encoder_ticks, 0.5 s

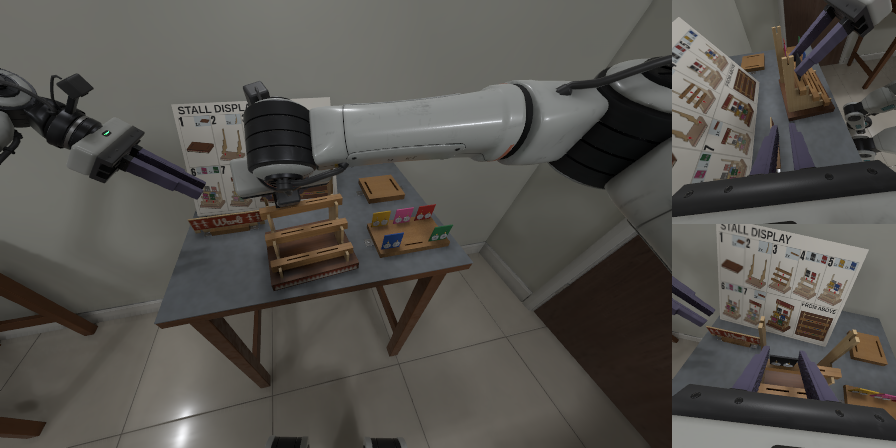R joints 104 5 -93 99 -122 77 83, 531 111 978, 69 22 -69, 31 -95 0, 53. L joints 70 57 -45 72 -68 93 -61, 545 301 972, 15 -69 -70, -98 -22 0, 20. Torso joints 274. Base. Head 1 44. Camera 152 1 1247, 72 1 -69, 1 -100 0
3232,2101,988,3173,655,2921,2992,53,2840,2699,1532,2869,1276,3100,1353,20,274,0,0,2048,2054,2548

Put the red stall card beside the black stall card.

3281,2154,1044,3227,717,2968,2968,53,2840,2699,1532,2869,1276,3101,1353,20,274,0,0,2048,2054,2548
